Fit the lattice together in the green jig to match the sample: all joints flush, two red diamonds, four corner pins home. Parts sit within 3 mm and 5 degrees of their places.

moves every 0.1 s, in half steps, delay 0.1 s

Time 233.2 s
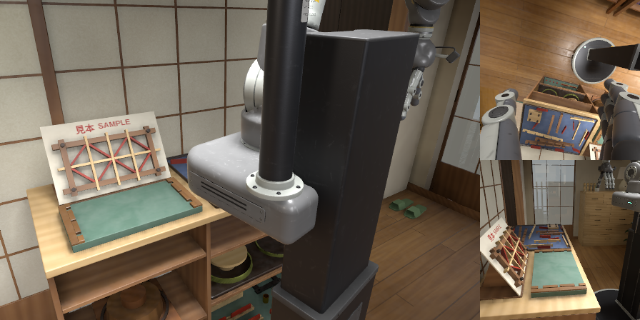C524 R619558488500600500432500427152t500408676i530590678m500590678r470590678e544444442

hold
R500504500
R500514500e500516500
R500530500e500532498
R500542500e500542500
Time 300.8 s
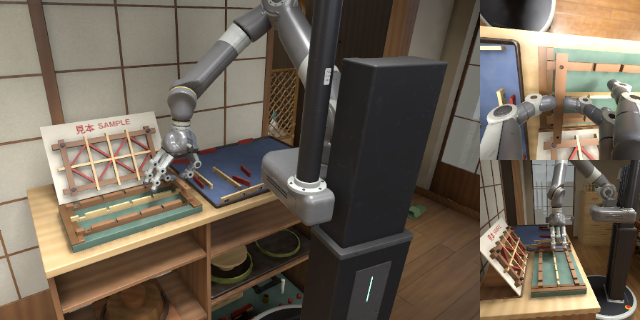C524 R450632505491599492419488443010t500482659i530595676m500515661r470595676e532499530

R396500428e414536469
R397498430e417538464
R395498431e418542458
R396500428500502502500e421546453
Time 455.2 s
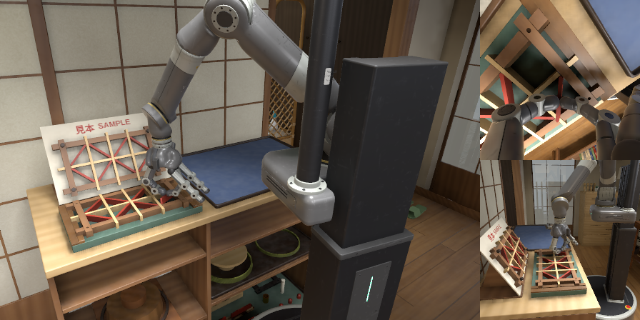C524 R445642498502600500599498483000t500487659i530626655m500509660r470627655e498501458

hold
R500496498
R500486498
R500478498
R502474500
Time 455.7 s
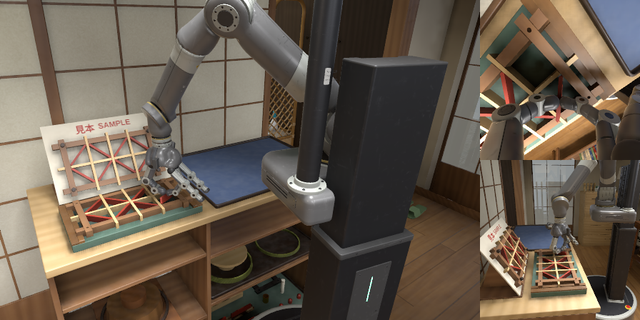C524 R445641497502600500598498483000t500487659i530626655m500509660r470627655e498500458

R502478501
R500488502
hold
hold
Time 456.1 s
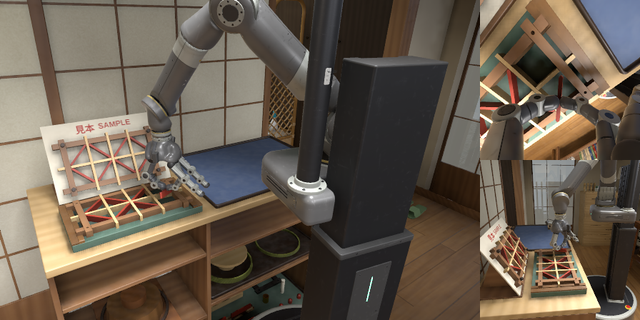C524 R446637497502600500598498483000t500487659i530626655m500509660r470627655e501497457

hold
R502500500
R504500499
R506500499
R508500498
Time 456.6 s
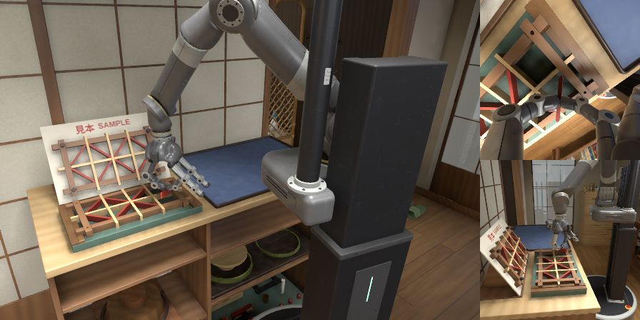C524 R446637497502600500598498483000t500487659i530626655m500509660r470627655e501497457

R506500499
R506498499
R506500499
R504506501
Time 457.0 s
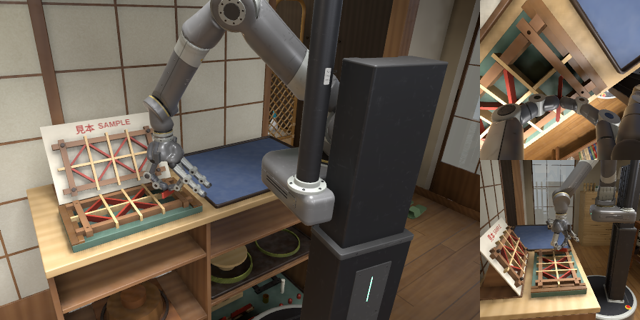C524 R447637497502600500598498483000t500487659i530626655m500509660r470627655e501497457

R500510500
R500510500
R500510500
R500510500
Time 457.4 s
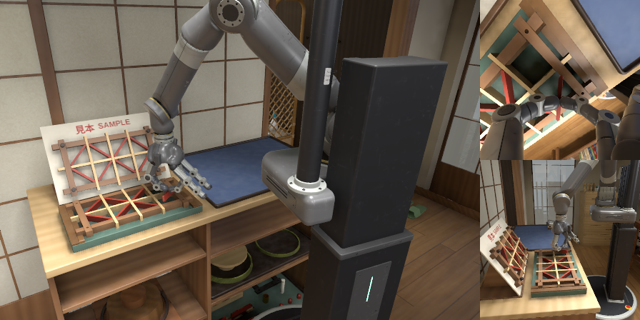C524 R447639497502600500598498483000t500487659i530626655m500509660r470627655e501497457

R500508502
R500506502
R502504500
R502506500
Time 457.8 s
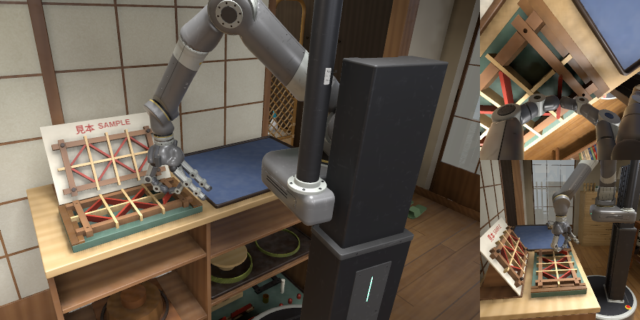C524 R447640497502600500598498483000t500487658i530626655m500510660r470627655e500498457

hold
R500500500
hold
hold
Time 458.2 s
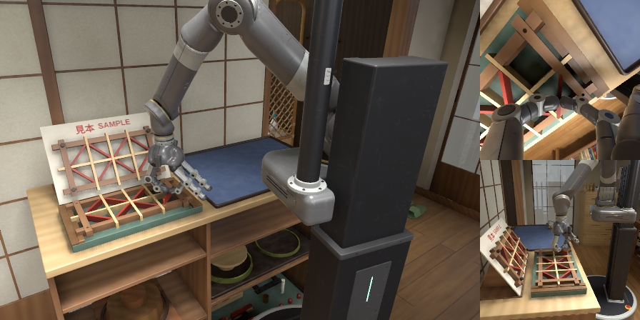C524 R448640497502600500598498483000t500487658i530626655m500510661r470627655e500498457

hold
hold
hold
R500496500
R500494500
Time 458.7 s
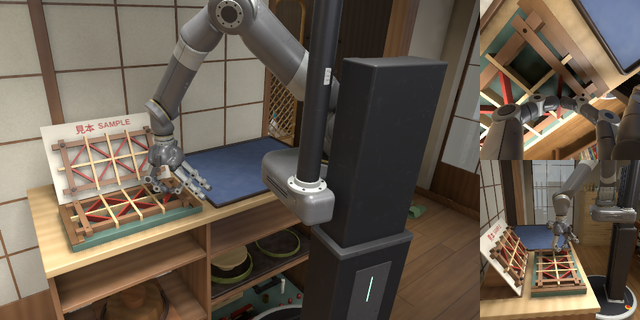C524 R448640497502600500598498483000t500487658i530626655m500510661r470627655e500498457

R496492499
R493494498
R491498496
R491502496
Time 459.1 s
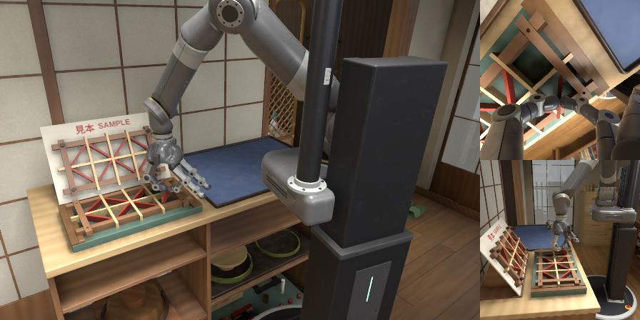C524 R446638497502600500598498483000t500487658i530626655m500510661r470627655e500498457

hold
R498500500
hold
hold
hold
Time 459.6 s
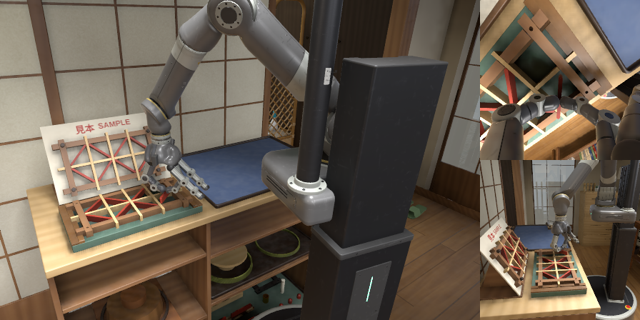C524 R445639497502600500598498483000t500487658i530626655m500510661r470627655e500498457

R500500502498500500500
R501502506494500501500
R499504506492500500500
R499506506494500499500
R501506504496500501500
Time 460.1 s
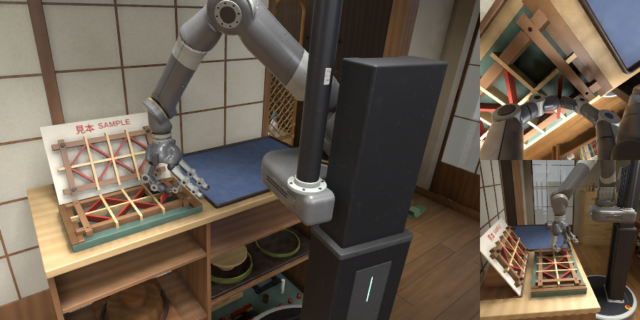C524 R445639497502600497598498483000t500487658i530626655m500510661r470627655e499499460

R501504504
R501502506
R501502504
R500504500504500499500
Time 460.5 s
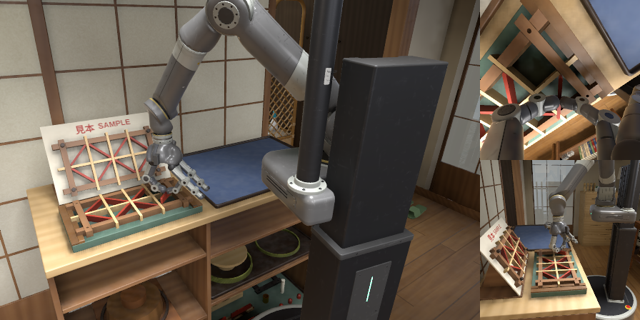C524 R445640498502600494598498483000t500487658i530626655m500510661r470627655e498499462

R501506498506500499500
R499508496506500499500
R500510498504500499500
R500510498504500501500
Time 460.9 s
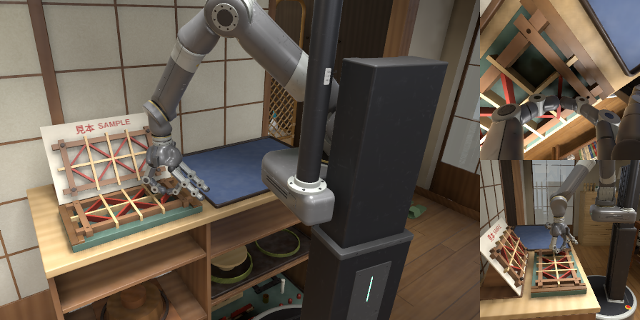C524 R445642498502600498598497483000t500487658i530626655m500510661r470627655e498500459

R502510500
R502510500500500500500
R500508500
R500506500
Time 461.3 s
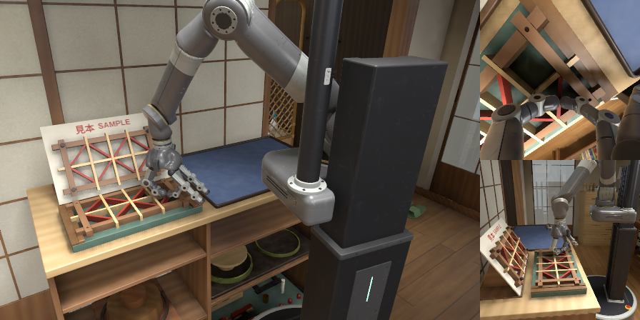C524 R446644498502600499598498483000t500487658i530626655m500510661r470627655e497501458

R500504500
R500504500
hold
hold
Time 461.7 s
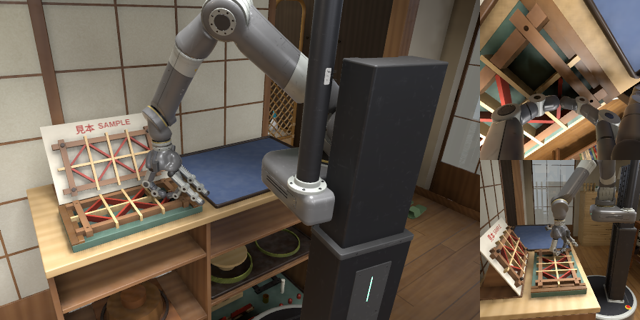C524 R445645498502600499598498483000t500487658i530626655m500510661r470627655e496502458

R502502500t500507495m500490494r500501499
R502500500t500500499m500499500r500501500
Rt500498500m500501500r500501500
R500500500t500497500m500503500r500501500
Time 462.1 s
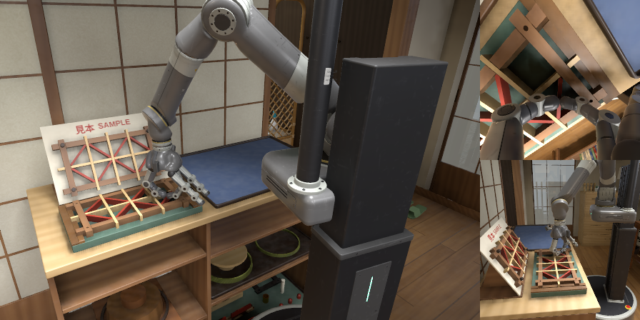C524 R445645498502600499598498483000t500487658i530626655m500510661r470626656e496502458

Rt500496500m500505500
Rt500495500i500499501m500507500r500499500
Rm500505500
Rt500498500r500499501
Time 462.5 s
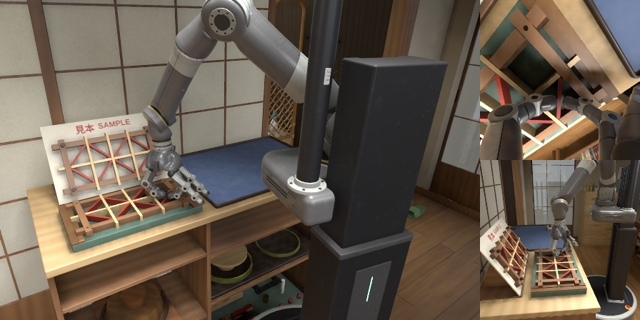C524 R445645498502600499598498483010t500482658i530626656m500515661r470625656e496502458

R500496500t500502500i500499501m500499499
R500486500t500504499i500498502m500495498r500498502
R502474501t500503500i500499500m500497500r500499501
R514466507t500503499i500499501m500495498r500498502
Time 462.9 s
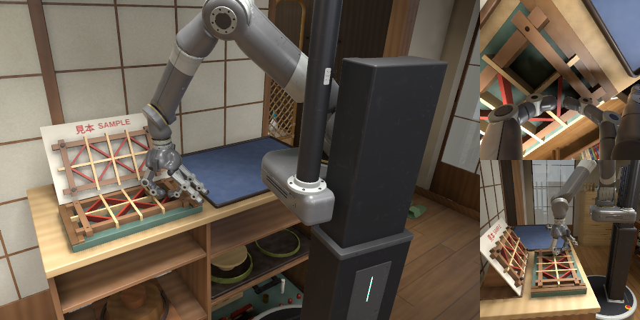C524 R445643498502600499598498483007t500484657i530624657m500514660r470624657e497501458

R528466516500502500500t500499500i500501499m500500501r500501499
R550480527500504500500t500500501i500504496
R571494539500506500500i500503498r500501499
R590500548500510498500i500503497m500501500
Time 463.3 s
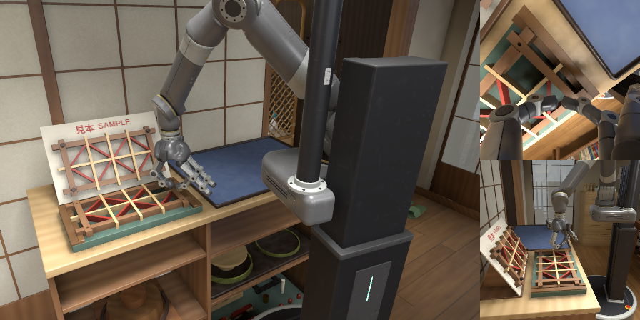C524 R454637502502600499598498481005t500484658i530623659m500513660r470624657e502495460

R601498554500512498500i500501498
R606498555500514500500i500501499
R606500555500516500500
R606500555500518498500
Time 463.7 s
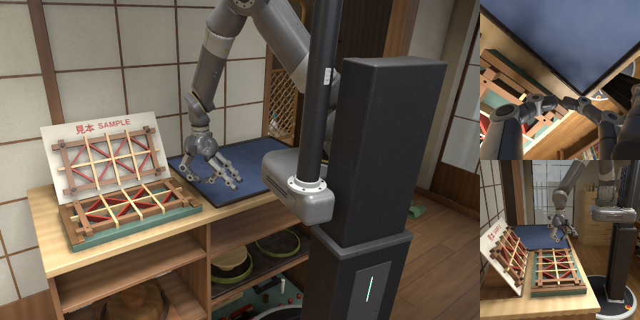C524 R476637514501600499596498471006t500484658i530625656m500513660r470625657e510489468

R604500555501520498500
R604500555501522498500t500500499
R604500555500524498500
R606500557500526498500
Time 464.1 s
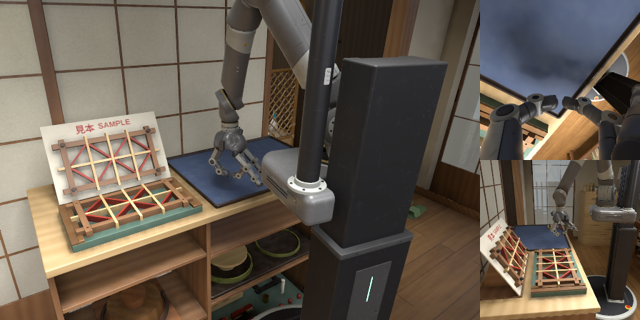C524 R500637526502600498590498456006t500485658i530625656m500514660r470625657e516484477

R606500557500528498500
R604500555501526498500
R604500555501526498500
R606500555500524498500
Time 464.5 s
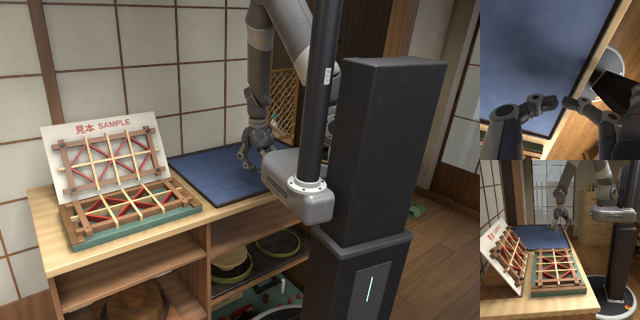C524 R523637538502600498579497439006t500485658i530625656m500514660r470625657e522483488

R606500555500520498500
R606500557501518498500
R604500555501516498500
R604500555500514500500
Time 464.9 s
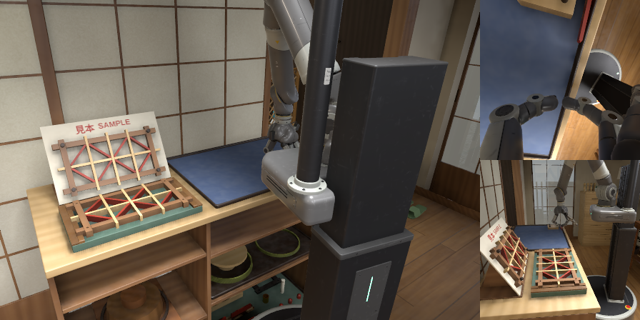C524 R547637550502600497569497427006t500485658i530625656m500514660r470625657e528483501

R601502554500512500500
R592510548501510498500
R575520540501506498500
R552524529500504498500
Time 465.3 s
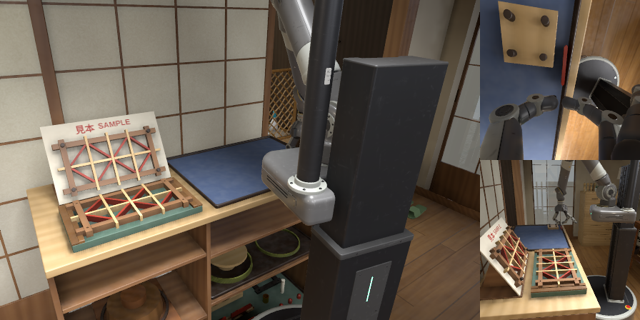C524 R568639561502600497562497422006t500485658i530625656m500514660r470625657e535487515

R533522517
R514514507502502500500
hold
hold
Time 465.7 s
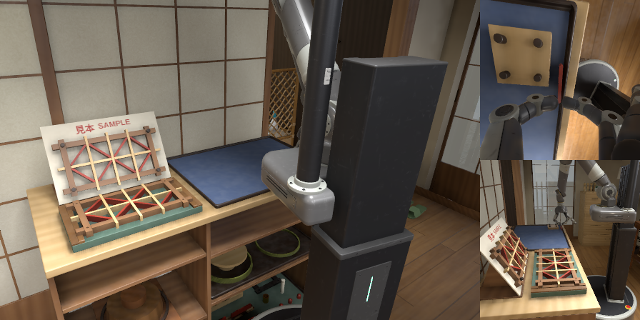C524 R574643565502600497561496421006t500485658i530625656m500514660r470625657e538492524

hold
hold
R500512500
R502524500
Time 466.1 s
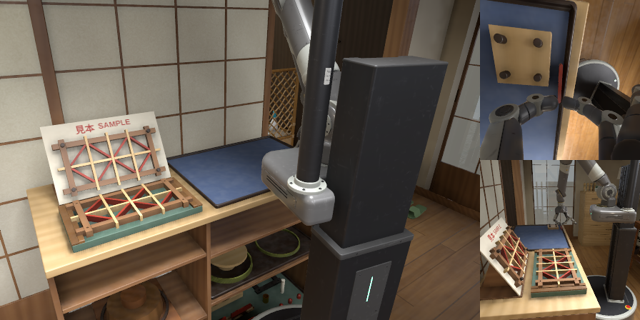C524 R574643565502600497561497421006t500485658i530625656m500514660r470625657e538491524

R502528500
R500526498
R500520498e510508516
R500512500e511504510
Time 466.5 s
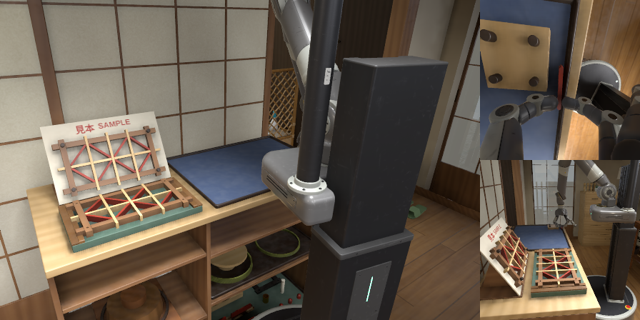C524 R574649564502600497561496421006t500485658i530625656m500514660r470625657e539495528

hold
R500502500
hold
R500500500
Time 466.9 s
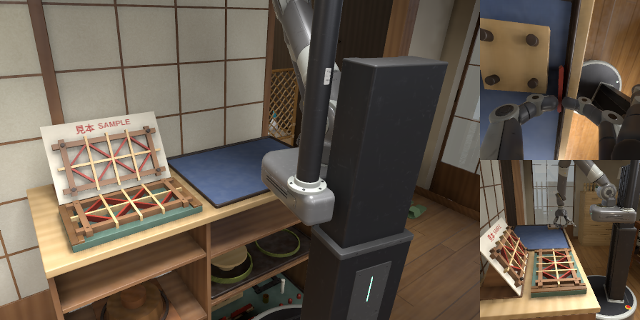C524 R574650564502600497561496421006t500485658i530625656m500514660r470625657e540495530

Rt500504500m500496500
Rm500495500
Rt500504500m500495500
Rt500501500m500499500
Rt500504497i500497503m500492495r500497503
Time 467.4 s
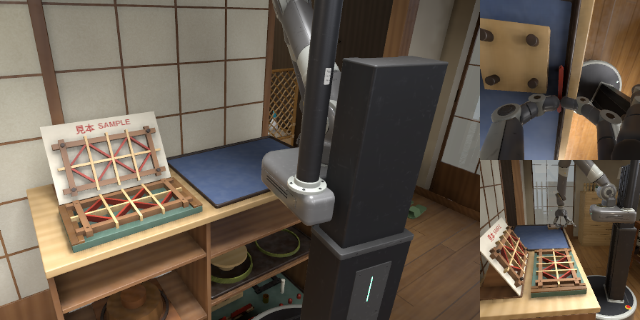C524 R574650564502600497561497421000t500487658i530625656m500511660r470625657e540495530

Rt500508495i500493506m500486491r500493506
Rt500507495i500493506m500487492r500493506
Rt500508495i500492506m500486492r500492506
Rt500509494i500492506m500485491r500492506
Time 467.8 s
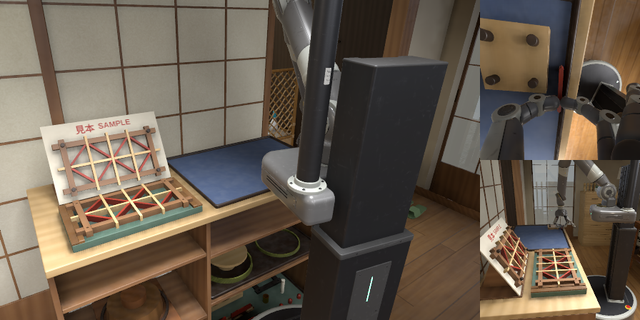C524 R574650564502600497561497421000t500487658i530619662m500510660r470618662e540495530

Ri500492506r500492506
Rt500510494i500492505m500484490r500492505
R500498500
R500484500t500511493i500495503m500482489r500495503
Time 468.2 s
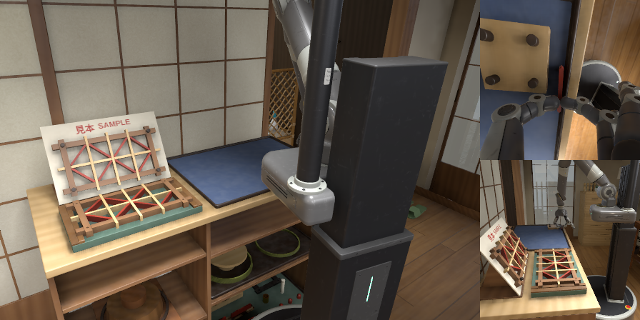C524 R574650564502600497561497421000t500487658i530609669m500510660r470608669e540495530

R500466498i500494503r500494503
R493442496500498500500t500512492i500494503m500481488r500494503
R482426492500492500500i500494503m500480488r500495503
R459436485500484500500
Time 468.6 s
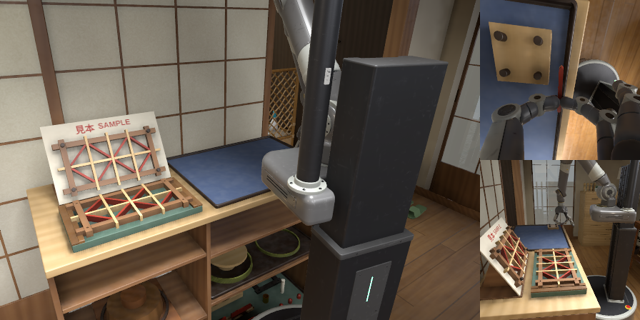C524 R573640564502600498562497422000t500487658i530602673m500510660r470602673e539491523

R434456475500476498500t500513491i500496502m500479486r500496502
R407478465498464499500
R389494457498454500500t500514490i500497502m500478485r500496502
R384500454500444500500
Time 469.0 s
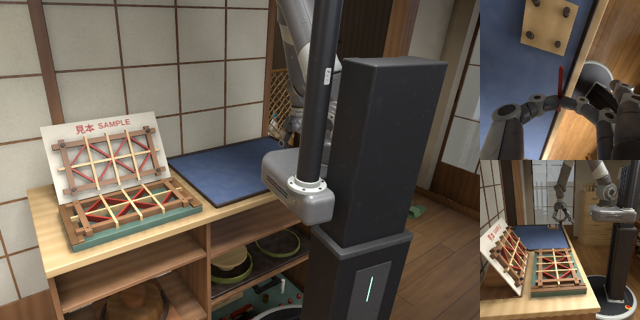C524 R556632557503600498578497438000t500487658i530598675m500510660r470598675e535483507

R382500452500438500500i500497501r500498501
R382500452498436500500
R382500452498436500500
R384500454499438502500
